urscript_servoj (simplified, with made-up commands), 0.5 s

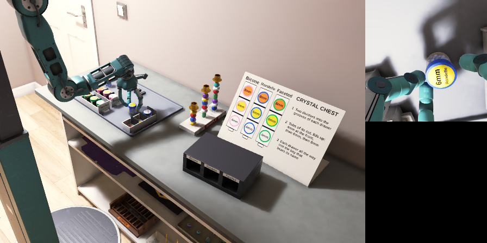R joints 10 3 100 32 -79 126, 444 -3 895, 0 0 -100, -71 -70 0, 33, tips 0 -10 152, 47 27 152, -9 5 153. Torso joints 805. Base. Camera -388 -1073 1728, 62 54 -57, 68 -74 3
servoj([0.1704, 0.0598, 1.7397, 0.5654, -1.3788, 2.2018])
rq_move(197)
set_thumb([0.000, -0.010, 0.152])
set_index([0.047, 0.027, 0.152])
set_middle([-0.009, 0.005, 0.153])
set_torso([0.805])
set_base([0.000, 0.000, 0.0000])

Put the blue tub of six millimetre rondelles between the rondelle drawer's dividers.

servoj([0.1728, 0.0585, 1.7406, 0.5663, -1.3796, 2.1993])
rq_move(213)
set_index([0.034, 0.020, 0.153])
set_base([0.000, 0.000, 0.0005])
